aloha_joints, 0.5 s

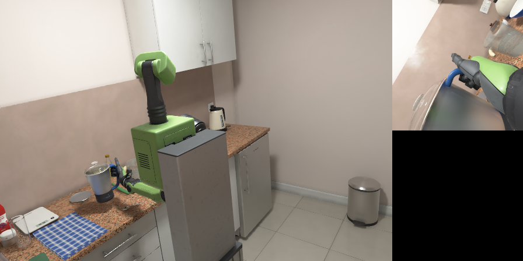R joints 19 -5 69 13 95, 700 -91 1092, 76 60 26, 63 -78 -2, 0, tips 65 95 79, 22 44 67, 5 44 61, -12 47 60. Torso joints 836. Base. Camera -725 617 1703, 67 -69 -29, -74 -67 -11
[0.327, -0.096, 1.212, 0.228, 1.656, 0.00, 0.065, 0.095, 0.079, 0.022, 0.044, 0.067, 0.005, 0.044, 0.061, -0.012, 0.047, 0.060, 0.836, 0.000, 0.000, 0.000]

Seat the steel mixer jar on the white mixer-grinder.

[0.081, 0.082, 1.675, 0.033, 1.860, 0.00, 0.065, 0.096, 0.080, 0.023, 0.044, 0.060, 0.005, 0.045, 0.055, -0.013, 0.047, 0.055, 0.836, 0.000, 0.000, 0.000]
